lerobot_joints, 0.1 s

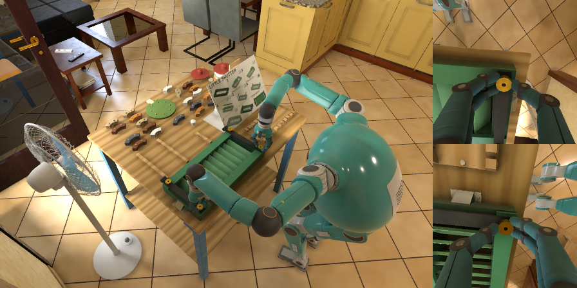R joints 130 34 -76 104 102 -89 -85, 398 67 81, 0 1 -100, -100 -7 0, 17, tips 0 -18 145, 12 16 147, -12 17 147. L joints 91 112 -63 97 -73 87 96, 442 517 80, -1 0 -100, 7 100 0, 17, tips 0 18 145, 12 -17 147, -12 -16 146. Torso joints 339. Base. Camera 45 954 1122, 39 -55 -74, -82 -58 0
{"right_j1.pos": 130.3, "right_j2.pos": 34.0, "right_j3.pos": -76.0, "right_j4.pos": 103.7, "right_j5.pos": 102.5, "right_j6.pos": -88.7, "right_j7.pos": -85.4, "right_grip.pos": 14, "right_thumb_x.pos": 0.0, "right_thumb_y.pos": -18.0, "right_thumb_z.pos": 145.2, "right_index_x.pos": 11.5, "right_index_y.pos": 15.7, "right_index_z.pos": 146.5, "right_middle_x.pos": -11.5, "right_middle_y.pos": 17.2, "right_middle_z.pos": 146.6, "left_j1.pos": 91.1, "left_j2.pos": 112.0, "left_j3.pos": -62.6, "left_j4.pos": 96.5, "left_j5.pos": -72.9, "left_j6.pos": 87.3, "left_j7.pos": 96.1, "left_grip.pos": 14, "left_thumb_x.pos": 0.0, "left_thumb_y.pos": 17.8, "left_thumb_z.pos": 145.2, "left_index_x.pos": 11.5, "left_index_y.pos": -16.6, "left_index_z.pos": 146.7, "left_middle_x.pos": -11.5, "left_middle_y.pos": -16.3, "left_middle_z.pos": 146.2, "t1.pos": 338.6, "forward.pos": 0.0, "left.pos": 0.0, "turn_left.pos": 0.0}

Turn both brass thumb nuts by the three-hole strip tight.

{"right_j1.pos": 132.4, "right_j2.pos": 34.5, "right_j3.pos": -78.2, "right_j4.pos": 103.8, "right_j5.pos": 103.8, "right_j6.pos": -86.7, "right_j7.pos": -58.4, "right_grip.pos": 2, "right_thumb_x.pos": 0.0, "right_thumb_y.pos": -11.1, "right_thumb_z.pos": 143.3, "right_index_x.pos": 11.5, "right_index_y.pos": 11.4, "right_index_z.pos": 145.2, "right_middle_x.pos": -11.5, "right_middle_y.pos": 11.0, "right_middle_z.pos": 144.5, "left_j1.pos": 90.7, "left_j2.pos": 112.1, "left_j3.pos": -62.0, "left_j4.pos": 96.6, "left_j5.pos": -72.8, "left_j6.pos": 87.1, "left_j7.pos": 69.1, "left_grip.pos": 1, "left_thumb_x.pos": 0.0, "left_thumb_y.pos": 10.6, "left_thumb_z.pos": 142.9, "left_index_x.pos": 11.5, "left_index_y.pos": -10.3, "left_index_z.pos": 144.4, "left_middle_x.pos": -11.5, "left_middle_y.pos": -11.0, "left_middle_z.pos": 144.1, "t1.pos": 337.6, "forward.pos": 0.2, "left.pos": 0.1, "turn_left.pos": 0.0}
